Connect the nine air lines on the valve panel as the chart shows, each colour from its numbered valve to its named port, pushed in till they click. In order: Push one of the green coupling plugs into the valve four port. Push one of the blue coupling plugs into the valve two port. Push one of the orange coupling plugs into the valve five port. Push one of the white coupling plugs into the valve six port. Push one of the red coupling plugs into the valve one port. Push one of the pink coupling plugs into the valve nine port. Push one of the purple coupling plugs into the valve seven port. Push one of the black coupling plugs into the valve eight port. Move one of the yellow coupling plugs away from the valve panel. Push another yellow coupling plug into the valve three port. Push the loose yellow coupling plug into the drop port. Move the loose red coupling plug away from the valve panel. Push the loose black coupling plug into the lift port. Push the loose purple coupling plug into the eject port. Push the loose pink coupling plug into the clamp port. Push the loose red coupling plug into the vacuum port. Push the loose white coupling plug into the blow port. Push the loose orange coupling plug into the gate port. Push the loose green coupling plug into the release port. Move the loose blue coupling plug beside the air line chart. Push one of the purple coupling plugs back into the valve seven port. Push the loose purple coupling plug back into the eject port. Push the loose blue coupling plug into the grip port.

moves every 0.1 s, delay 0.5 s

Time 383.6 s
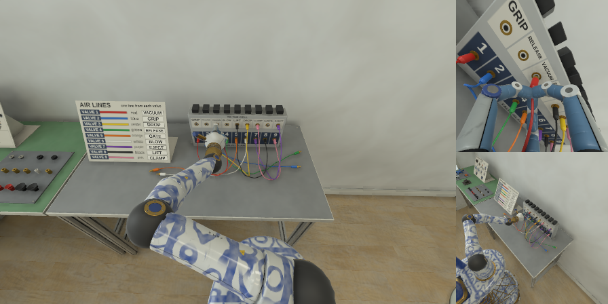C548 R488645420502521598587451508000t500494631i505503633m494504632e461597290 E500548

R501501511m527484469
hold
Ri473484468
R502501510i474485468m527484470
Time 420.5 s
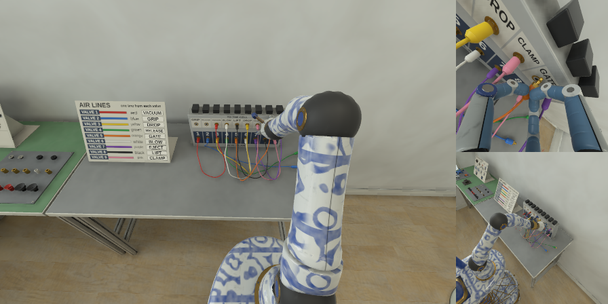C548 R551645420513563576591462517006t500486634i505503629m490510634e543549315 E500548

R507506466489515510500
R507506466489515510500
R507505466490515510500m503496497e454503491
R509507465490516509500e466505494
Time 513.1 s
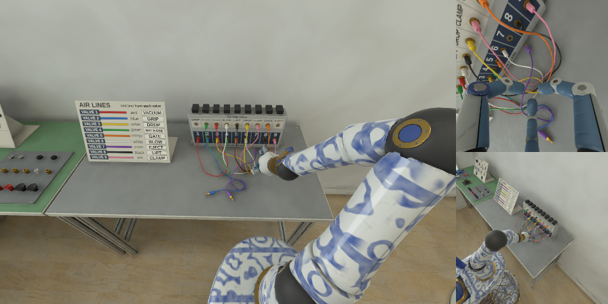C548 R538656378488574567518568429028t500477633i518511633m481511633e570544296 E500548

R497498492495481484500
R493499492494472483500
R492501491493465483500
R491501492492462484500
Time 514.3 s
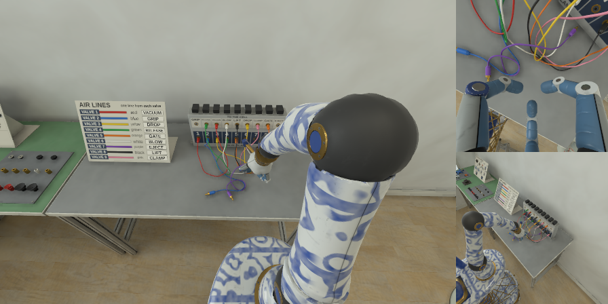C548 R529653365495594533598498520032t500476633i521512633m479512633e536535288 E500548

R488506494495458494500
R488506494495458495500
R488506495496458495500
R488506494496458495500
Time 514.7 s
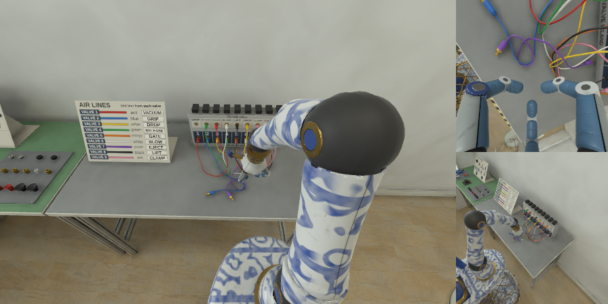C548 R524654361499598521568485571032t500476633i521512633m479512633e535536291 E500548

R488507494496458495500
R488507494496458495500
R488508495497457496500
R489510496497457497500
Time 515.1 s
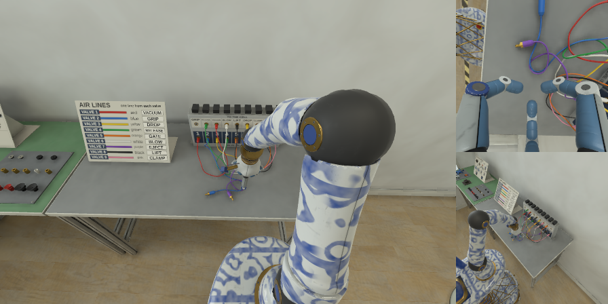C548 R519657359498599513514487598032t500476633i521512633m479512633e536537294 E500548

R490512496498457498500
R491513497499457499500
R491513497499457499500
R491513498499457499500
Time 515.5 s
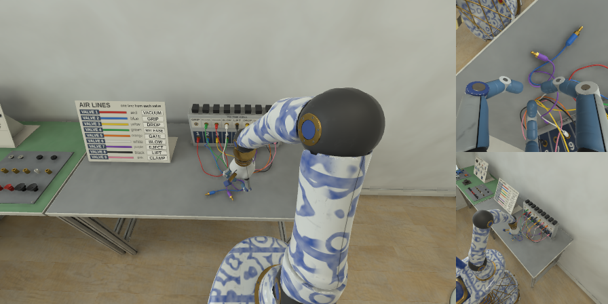C548 R514660356499600507454494588032t500476633i521512633m479512633e537539299 E500548

R491513498499457499500
R491512497499458499500
R491511497499461499500
R492510498499466499500
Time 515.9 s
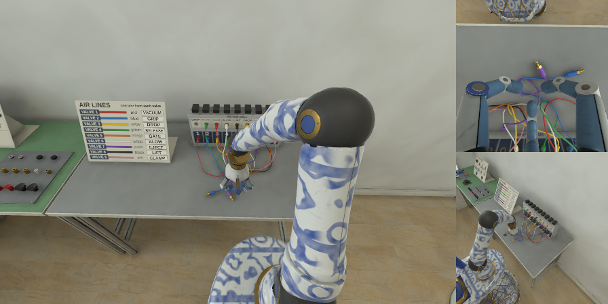C548 R510665354499600503410498544032t500476633i521512633m479512633e539542305 E500548

R495508499500475500500
R498504499500487500500
hold
hold
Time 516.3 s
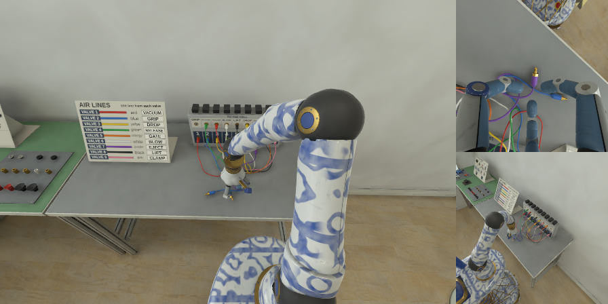C548 R506670353500600501401500484032t500476633i521512633m479512633e541546311 E500548

hold
R499508500500499500500
R497517500500498500500
R497522501500498500500
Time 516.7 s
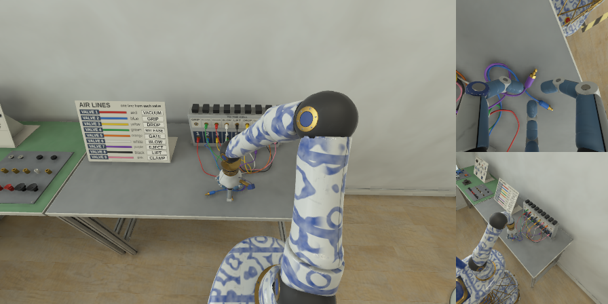C548 R504673353500600500411500455032t500476633i521512633m479512633e542549315 E500548

R498522501500498500500
R499519500
R499514500
R500508500
hold
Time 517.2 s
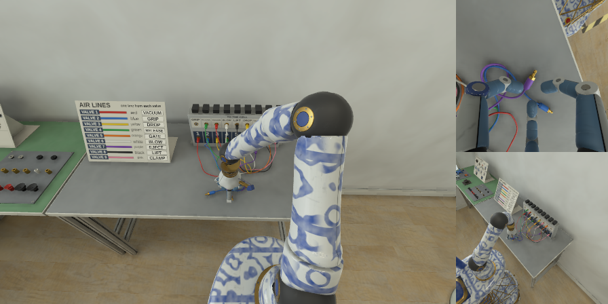C548 R504677353500600500411500454032t500476633i521512633m479512633e541551317 E500548

hold
hold
hold
hold
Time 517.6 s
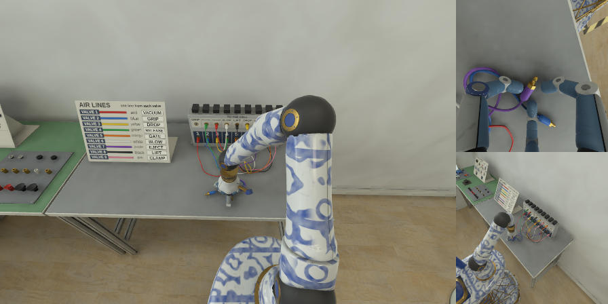C548 R503685353500600500412500452032t500476633i521512633m479512633e539556322 E500548

hold
Rt500502500i498499500m502499500
Rt500506500i495497500m504497500
R500501500m504497500
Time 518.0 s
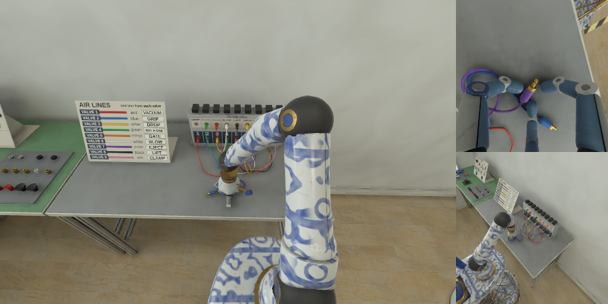C548 R503685353500600500412500452032t500476633i521512633m479512633e538556323 E500548

Rt500504500i495497500m505497500
R500501500t500503500i495497500m505498500
R500501500t500501500i495497500m505498500
R500502500t500498500i500500499m505497500
Rt500501499i498499499m502499499
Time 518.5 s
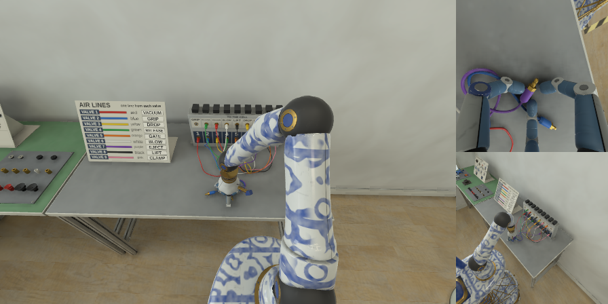C548 R503685353500600500412500452026t500480633i518510633m481511633e538556323 E500548

Rt500504498i495497497m504497497
R501501500t500507497i491495495m507495495
Rt500507496i491494494m507495494
Rt500507497
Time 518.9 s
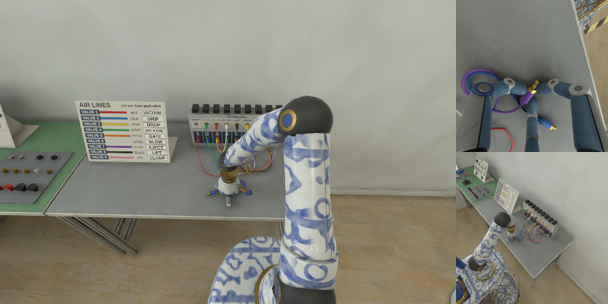C548 R503686353500600500412500452017t500482633i514508633m487508633e538556323 E500548

R500501499m504496497
hold
Rt500508496i494494496
hold
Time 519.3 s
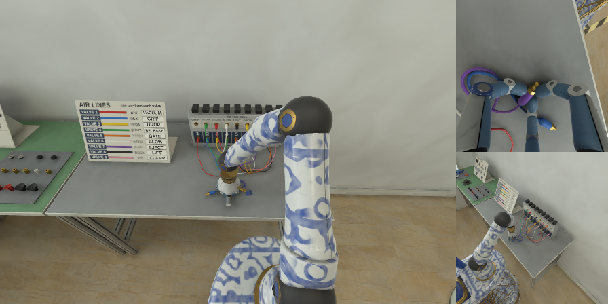C548 R503686353500600500412500452011t500483632i510508631m491506630e538557323 E500548

hold
hold
R498489501500507501500
R495477502500515501500
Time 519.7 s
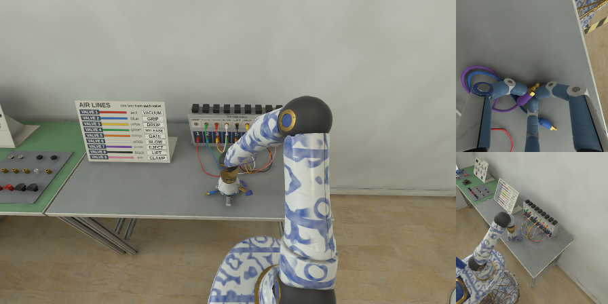C548 R503686353500600500412500452010t500483632i509508631m492506629e538557323 E500548

R494471505500524500500
R494472507499530500500
R496478508499535500500
R498483508499537500500
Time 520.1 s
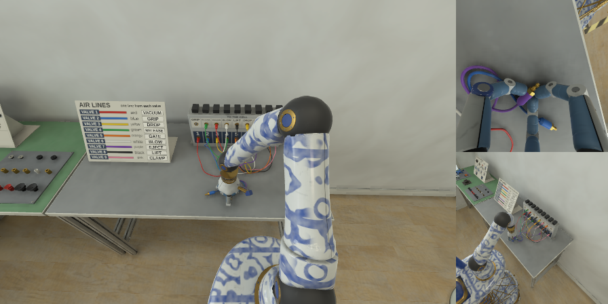C548 R503686353500600500412500453010t500483632i509508631m492506629e538556323 E500548

R498486509499539500500
R498487509500539500500
R499487509500539500500
R499487509500538500500
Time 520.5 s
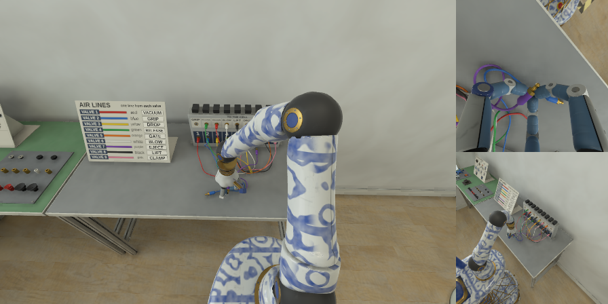C548 R501674355500600500401500488010t500483632i509508631m492506630e537551317 E500548

R501488508499538500500
R504488507499538500500
R508487505500539500500
R510488504500539499500
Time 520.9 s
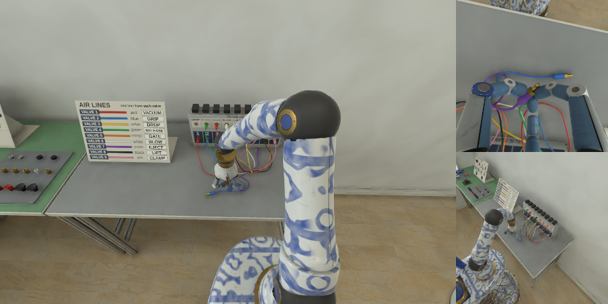C548 R500668359500600500410500543010t500483632i509508631m492506630e534548313 E500548

R510488504500538499500
R511488504500538500500
R511488504500539500500
R511488504499539500500
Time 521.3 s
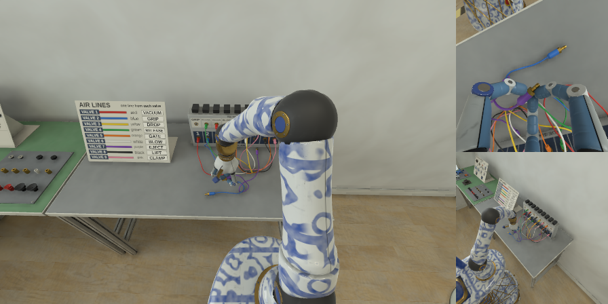C548 R501663362499600499446500584010t500483633i509508631m492506630e531546310 E500548

R511488503499539500500
R511489501500538499500
R511489498500539499500
R510489494500539500500
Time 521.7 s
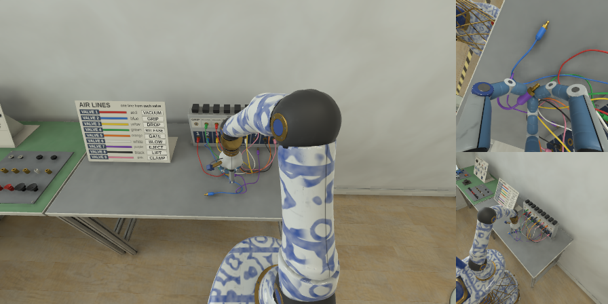C548 R505658364499600500500500600010t500483633i509508631m492506630e530544306 E500548

R511489492500538500500
R511489491500538500500
R510490491499539500500
R510490491499539499500
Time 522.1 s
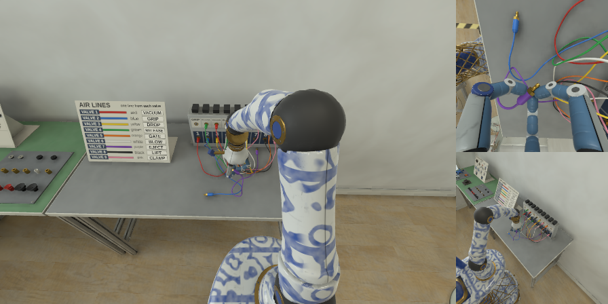C548 R509653365499600500554501584010t500483633i508508631m492506630e529542303 E500548

R509490490499538499500
R507489488500538500500
R503489485500539500500
R499489481500539499500
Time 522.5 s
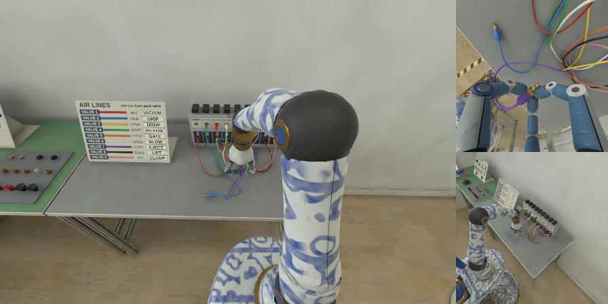C548 R514649361499600500591501542010t500483633i508508631m492506630e529539297 E500548

R495489478499539499500
R494489477499538500500
R494490479500534500500
R495492482500528500500
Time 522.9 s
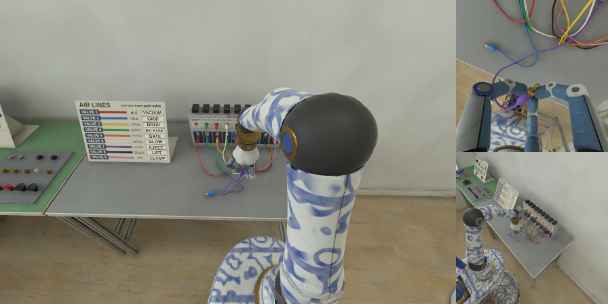C548 R517644357499600500599501487010t500483633i508508631m492506630e529536291 E500548

R497495489499517500500
R499498497499507500500
R500499501t500507496i496494497m503497498
Rt500506497i497495498m502498499
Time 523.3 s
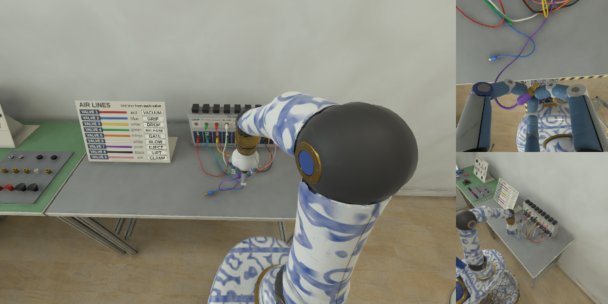C548 R515640348499600500578501437010t500483633i508508631m492506630e531534282 E500548

hold
R499499499
R494491496500498500500m502497498
R489483493500496500500
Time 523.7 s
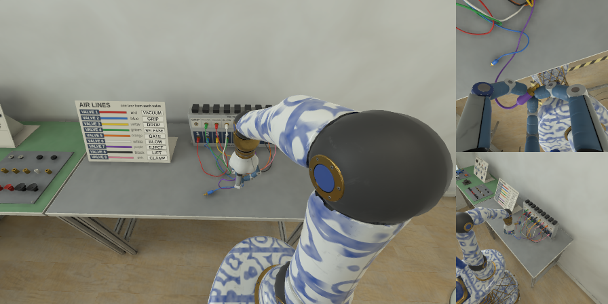C548 R514638344500600500562501422010t500483633i508508631m492506630e533532277 E500548

R486478491500495500500
R485477490500495500500
R485477490500495500500
R484476490500495500500
R484476491499495500500
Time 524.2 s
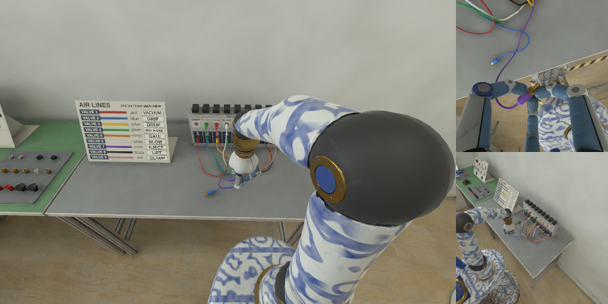C548 R513637343499600500563500423010t500483633i509508631m492506630e533532276 E500548

R484476491499494500500
R483476491499494500500
R483476491500494500500t500508495i496494496m503497497
R484477492500494500500i495493496m504496497
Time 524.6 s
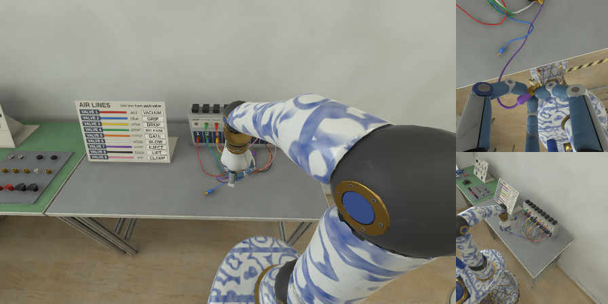C548 R507627339500600501569501427010t500483633i509508631m492506630e536531270 E500548

R484476492499493501500t500506496i497495497m502497498
R484476493499493501500t500507496
R483476493500493500500
R483476493500493500500
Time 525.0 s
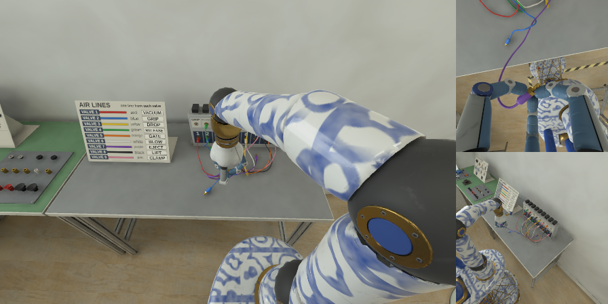C548 R500617335500600500574500433010t500483633i509508631m492506630e537531267 E500548

R483476493500493500500
R483476493499493500500
R483477493499493500500i496494497m503497497
R485480494499494500500t500508495m504496497
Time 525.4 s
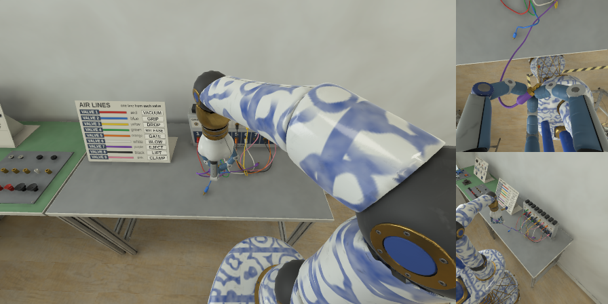C548 R493607332499600500580501441010t500483633i508508631m492506630e538531265 E500548

R488483495500495500500t500509494i495493496
R493490497
hold
hold
